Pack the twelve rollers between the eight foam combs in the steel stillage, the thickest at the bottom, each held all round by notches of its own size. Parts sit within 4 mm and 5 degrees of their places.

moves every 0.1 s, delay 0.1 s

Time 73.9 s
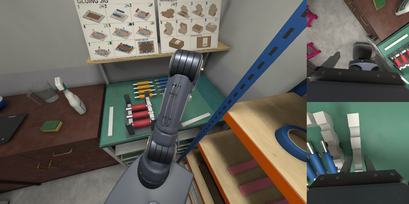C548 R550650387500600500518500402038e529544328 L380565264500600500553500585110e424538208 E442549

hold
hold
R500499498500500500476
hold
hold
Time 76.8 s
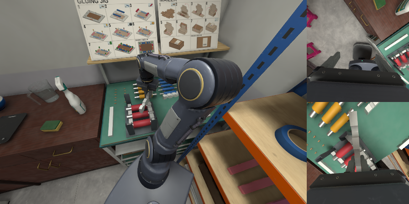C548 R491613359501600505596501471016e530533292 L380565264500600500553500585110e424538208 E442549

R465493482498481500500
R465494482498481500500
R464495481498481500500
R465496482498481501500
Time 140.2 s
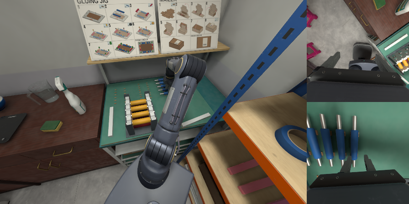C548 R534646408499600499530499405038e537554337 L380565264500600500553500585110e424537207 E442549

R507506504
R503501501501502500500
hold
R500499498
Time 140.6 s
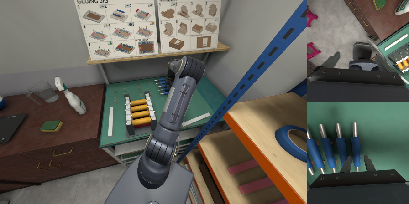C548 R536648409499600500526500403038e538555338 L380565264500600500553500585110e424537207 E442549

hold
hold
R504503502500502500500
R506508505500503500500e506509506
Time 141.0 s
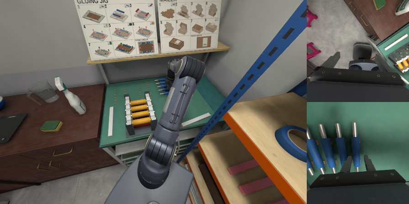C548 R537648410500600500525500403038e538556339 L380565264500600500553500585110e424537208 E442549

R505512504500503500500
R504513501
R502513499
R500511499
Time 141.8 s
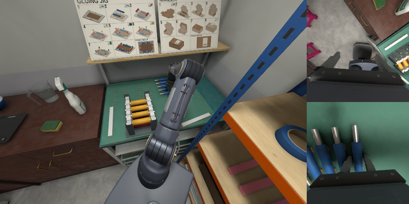C548 R538656411500600500522500403038e540560342 L380565264500600500553500585110e424537207 E442549

hold
hold
hold
hold
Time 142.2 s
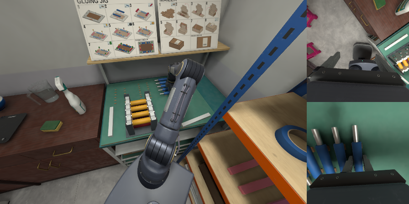C548 R538656411500600500522500403025e540560342 L380565264500600500553500585110e424537207 E442549

hold
R500497498
R500489498
R499479496
R494468487500500501500
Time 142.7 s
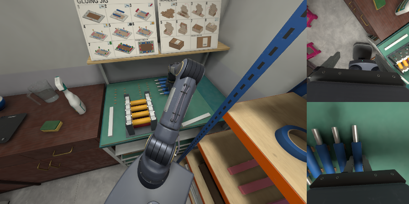C548 R538653411500600500522500403025e539558340 L380565264500600500553500585110e424537207 E442549

R488461475499500502500
R482462464499500503500
R478469458499501504500
R476473454499501505500
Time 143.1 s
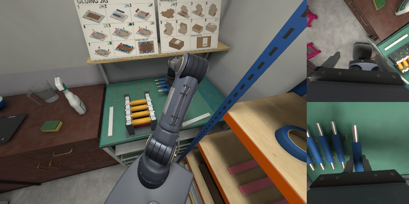C548 R532639399496600500522501403025e534545326 L380565264500600500553500585110e424537208 E442549

R475476453498500505500
R474478453
R473481453499500502500
R470484452
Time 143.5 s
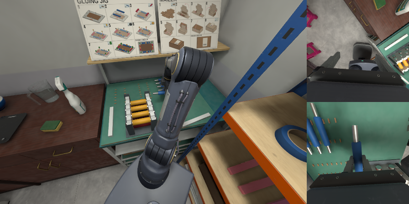C548 R521629380491600499522500402025e525535308 L380565264500600500553500585110e424537208 E442549

R468486451500500500500e474487454
R469488453500500498500
R468490453500500497500
R467491454500500498500
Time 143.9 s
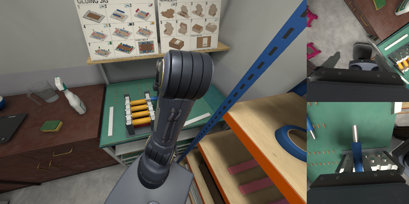C548 R508624360493600499522501402025e515530288 L380565264500600500553500585110e424538208 E442549

R467492453500500498500
R467493453500500497500e484504452
R468494455500500497500e486507455
R471497459500500498500
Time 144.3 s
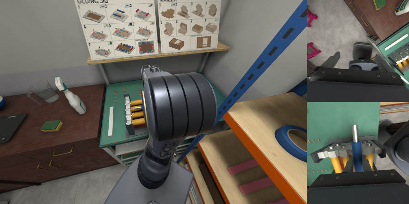C548 R493621341498600500522500402025e508532268 L380565264500600500553500585110e424538208 E442549

R478500468500500498500
R487504481500500499500
R494507492
R498506498
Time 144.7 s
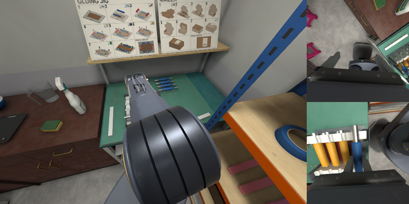C548 R485622329501600500522500402025e507534260 L380565264500600500553500585110e424538208 E442549

R500502499
hold
hold
hold
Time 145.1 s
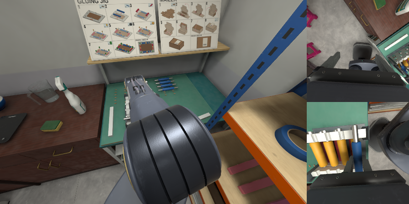C548 R485623329500600500522500402025e507534260 L380565264500600500553500585110e424537208 E442549

hold
R501500500
R502500501
hold
hold
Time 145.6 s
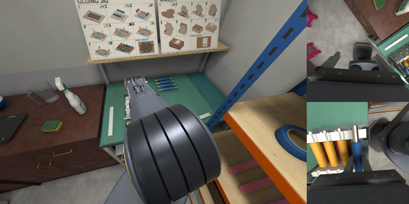C548 R485623330500600500522500402025e507534261 L380565264500600500553500585110e424538208 E442549

hold
R501507499
R501514498
R501516498
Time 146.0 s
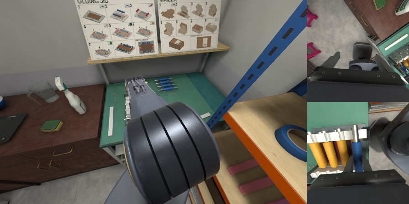C548 R485626329500600500522500402025e507534262 L380565264500600500553500585110e424538208 E442549

R501513499500500500510
R501508499500500500507
hold
hold
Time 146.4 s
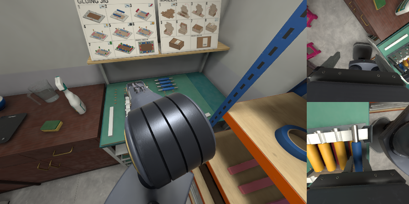C548 R485630329500600500522500402034e507533265 L380565264500600500553500585110e424537208 E442549

hold
hold
hold
hold
R501491500
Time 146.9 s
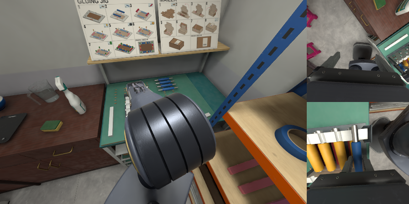C548 R485630329500600500522500402032e507533265 L380565264500600500553500585110e424537208 E442549

R501482500
R501480500
R502483502500500500506
R508488511
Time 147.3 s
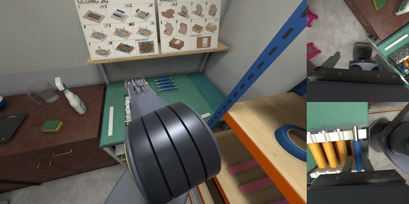C548 R485623330500600500522500402032e508534261 L380565264500600500553500585110e424538208 E442549

R515492522500499500500
R522498534
R527502542
R528505544501500501500
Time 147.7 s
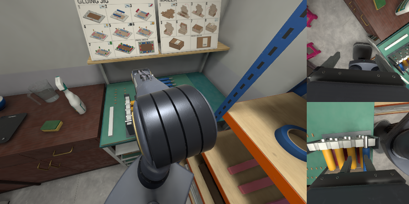C548 R493622343500600500523500403038e510531273 L380565264500600500553500585110e424538208 E442549

R528507544502499501500
R528510545
R528512546502500500500
R527514546503500500500
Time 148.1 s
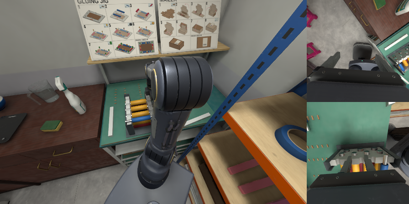C548 R505626362499600501523501403038e517531293 L380565264500600500553500585110e424537208 E442549

R525515546503500500500
R525516546503500500500
R524517546504500501500
R524517546504500501500
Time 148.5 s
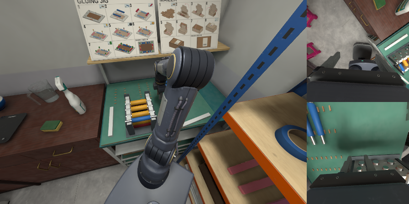C548 R516633382498600505523505403038e527536311 L380565264500600500553500585110e424537208 E442549

R523517545503501500500e526522538
R523518545503501500500e526525537
R523517544504500500500e522526534
R521517542504500500500
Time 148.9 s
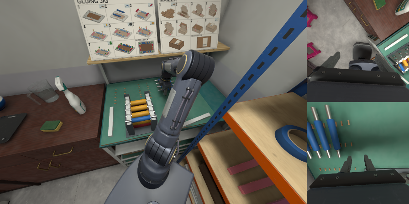C548 R526641402498600509522509403038e537547327 L380565264500600500553500585110e424537208 E442549

R520516539
R514512529502500501500
R509507519
R504502509502500500500
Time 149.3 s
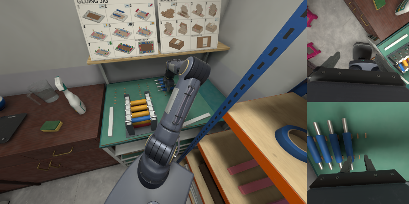C548 R532647415497599511522511403038e542556337 L380565264500600500553500585110e424537207 E442549

R502500503
hold
R500499499
hold
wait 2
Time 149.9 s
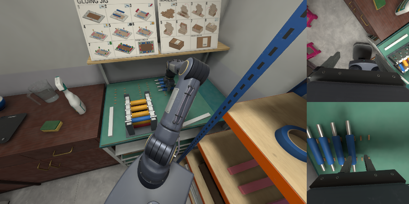C548 R533647416497599512522513403038e542557338 L380565264500600500553500585110e424537207 E442549

hold
R500498498
hold
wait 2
R503503506
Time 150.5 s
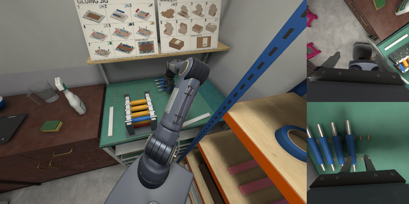C548 R533647416497599512522513403038e542556337 L380565264500600500553500585110e424537208 E442549

R507507513
R508511515
R506512512
R503513508500500500500
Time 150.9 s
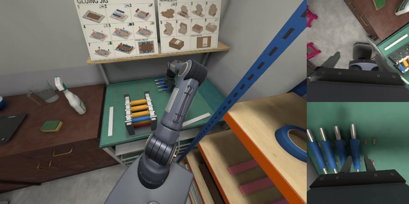C548 R535652422497599512522512403038e543562342 L380565264500600500553500585110e424537207 E442549

R501513503
R500508500
hold
hold
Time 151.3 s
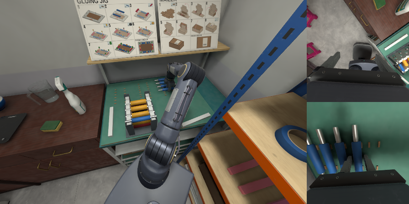C548 R535655423497599512522512403038e543565345 L380565264500600500553500585110e424537207 E442549

R501498499500500500476
hold
hold
hold
hold
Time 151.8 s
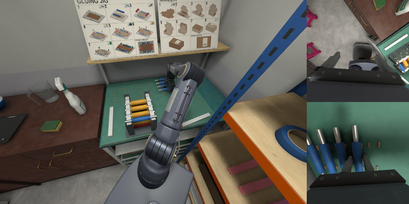C548 R535655423497599512522512403025e543565345 L380565264500600500553500585110e424537207 E442549

hold
R500498498
R500492498
R500486498e501496496
R498482493501501501500e502491491
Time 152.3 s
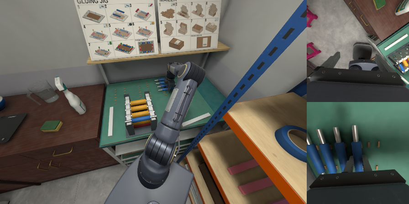C548 R535654423497599512522512403025e543564344 L380565264500600500553500585110e424537207 E442549

R495479486501501502500
R488473476500501505500
R482468468499502506500
R478465463498502507500
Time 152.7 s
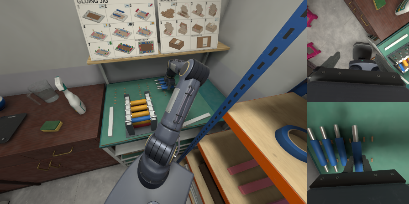C548 R532644415493599512520514403025e542554334 L380565264500600500553500585110e424537207 E442549

R477465461496502507500
R476465459496502507500
R475467458496502506500
R474470455496501505500
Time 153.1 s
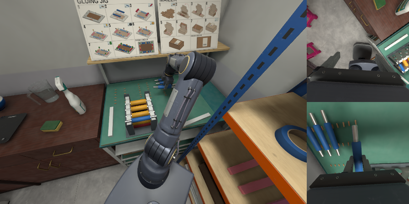C548 R522630399484598509515511402025e534541319 L380565264500600500553500585110e424537208 E442549

R473475455496500503500
R472481454497499500500
R471486452497499498500e464484460
R471490452498499496500e463488459
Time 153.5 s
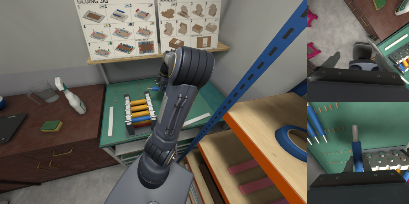C548 R510620381482598504515507401025e520533303 L380565264500600500553500585110e424538208 E442549

R470494452498498495500e465492459
R469496452499497494500
R469498452499498494500
R470499453499498494500
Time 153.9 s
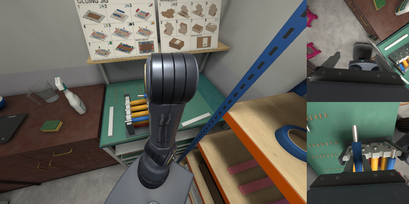C548 R497618361490599502518504402025e506530284 L380564264500600500553500585110e424537208 E442549

R471501455498498494500e479504460
R474503460498498495500e482505467
R479505468499498496500
R488507480
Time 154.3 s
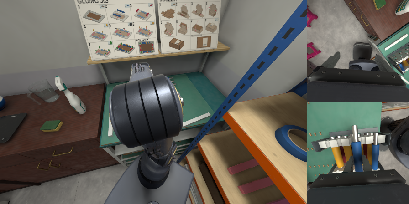C548 R485619343498600500521501402025e499533270 L380565264500600500553500585110e424537208 E442549

R496508492500500499500
R499505498
R500502500
hold
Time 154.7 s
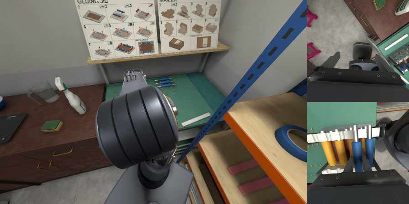C548 R482622339500600500522500402025e498533269 L380565264500600500553500585110e424537208 E442549

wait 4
R501499500
hold
hold
hold
R502507500
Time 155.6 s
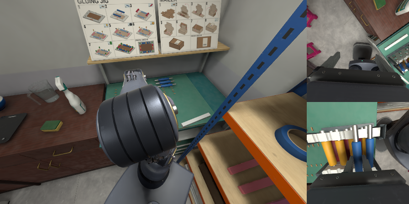C548 R483622339500600500522500402025e498533269 L380565264500600500553500585110e424537208 E442549

R502515500500499500500
R502516499
R501513499500500500510
R501508499500500500507
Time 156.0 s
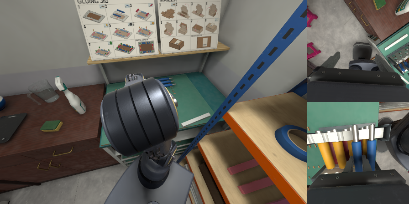C548 R483629339500600500522500403025e499532273 L380565264500600500553500585110e424537208 E442549

hold
hold
hold
hold
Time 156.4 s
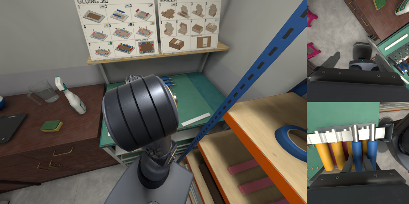C548 R483630339500600500522500403032e499532273 L380565264500600500553500585110e424537208 E442549

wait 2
R500492500
R500485500
R501483499
R502484500
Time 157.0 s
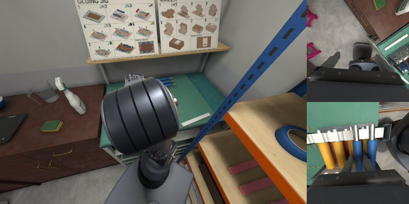C548 R483626340500600500522500403032e499532271 L380565264500600500553500585110e424537208 E442549

R507487508500500501500
R513492518500500503506
R520497530500500505500
R525501538501500506500
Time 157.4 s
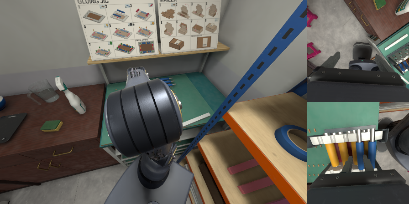C548 R486621345497600500523501403032e502531276 L380565264500600500553500585110e424537208 E442549

R529504543501500507500
R529507544502500507500e524500543
R528510544502500507500e526503544
R527512544503500507500
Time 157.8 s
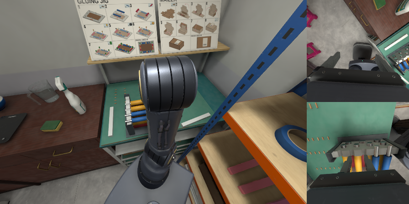C548 R498623363487599502522505403038e513531295 L380565264500600500553500585110e424537208 E442549

R525513543503500507500
R525515544503500507500
R523515543503500506500
R522516544504500506500
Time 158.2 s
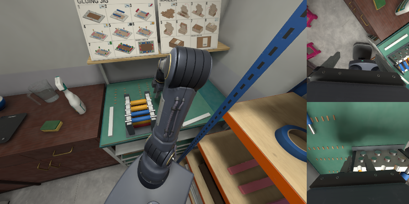C548 R509630382477597505522510403038e529537313 L380565264500600500553500585110e424537208 E442549

R521516543504499507500
R521516543503500507500
R522517545503500507500e533534535
R520516543503500506500e529536532
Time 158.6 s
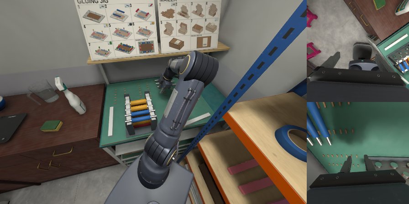C548 R519638404466594509521517404038e542549328 L380565264500600500553500585110e424537208 E442549

R520516542503500505500
R517514538503499505500
R513510527
R509506518501500502500
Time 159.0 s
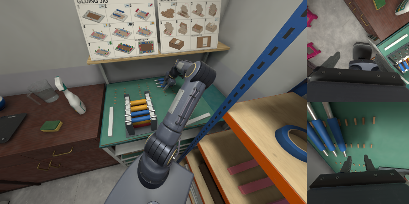C548 R526644419460591511520521404038e550564340 L380565264500600500553500585110e424537207 E442549

R504501508
R502499502
hold
hold
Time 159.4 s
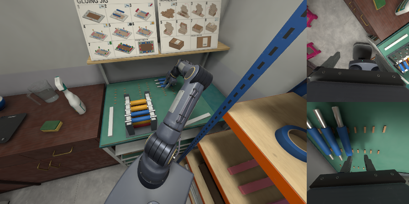C548 R527645423459590511520521404038e550567342 L380565264500600500553500585110e424537207 E442549

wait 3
R500498498
hold
R500499498
hold
hold
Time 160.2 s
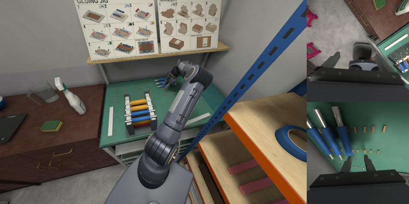C548 R527645422459590511520521404038e550566341 L380565264500600500553500585110e424537208 E442549

R503502506
R507505515499500500500
R511508523497500498500
R512509525495499497500
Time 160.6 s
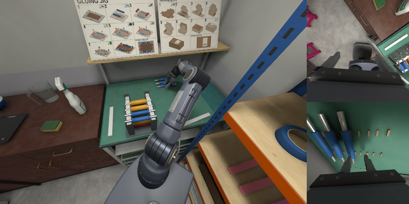C548 R530648428460591509520519404038e550573347 L380565264500600500553500585110e424537208 E442549

R509509519495499496500
R505509510496500496500
R502509503
R500511501
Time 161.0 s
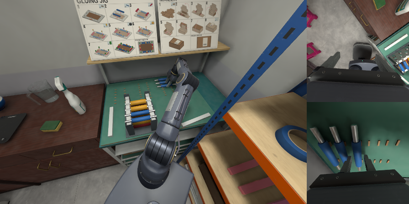C548 R532652434464593503522512403038e546584355 L380565264500600500553500585110e424537207 E442549

R500507500
hold
R500499499
R500499499500500500476
hold
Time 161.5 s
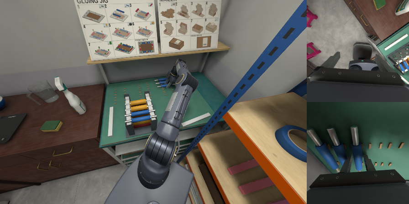C548 R532654435464593504522512403038e546585356 L380564264500600500553500585110e424537207 E442549

hold
hold
hold
hold
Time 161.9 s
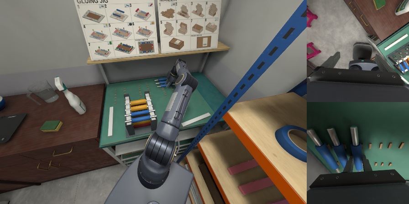C548 R532654434464593503522512403025e545585356 L380565264500600500553500585110e424537207 E442549

R501497498
R501492498
R500486498
R498486494501500502500
